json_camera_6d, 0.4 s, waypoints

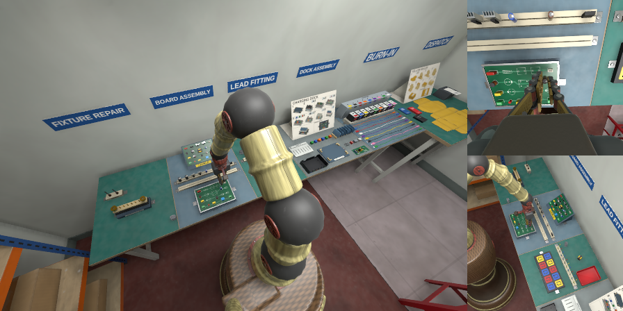R -67 147 963, 0 60 80, 93 -30 23, 10. Base. Camera 1745, 0 -61 -79
{"arm": {"position": [-0.067, 0.147, 0.963], "rotation": [-0.379, -0.739, 0.557, 0.926, -0.303, 0.227], "gripper": 0.010}, "base": [0.000, 0.000, 0.000]}

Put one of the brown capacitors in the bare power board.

{"arm": {"position": [-0.070, 0.205, 0.938], "rotation": [-0.379, -0.734, 0.563, 0.925, -0.301, 0.232], "gripper": 0.008}, "base": [0.000, 0.000, 0.000]}
